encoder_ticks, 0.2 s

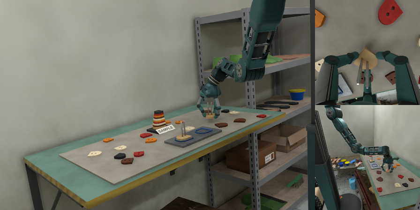R joints 31 27 70 39 -81 103, 536 -196 48, 9 -4 -100, -73 -68 -3, 50, tips 0 -33 152, 28 16 152, -29 17 152. Torso joints 833. Base. Camera -428 905 409, 77 -61 -20, -64 -76 -11
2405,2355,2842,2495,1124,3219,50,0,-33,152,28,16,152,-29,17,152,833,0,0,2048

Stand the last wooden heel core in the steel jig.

2402,2347,2866,2516,1006,3039,35,0,-29,151,21,12,150,-22,12,150,833,0,0,2048
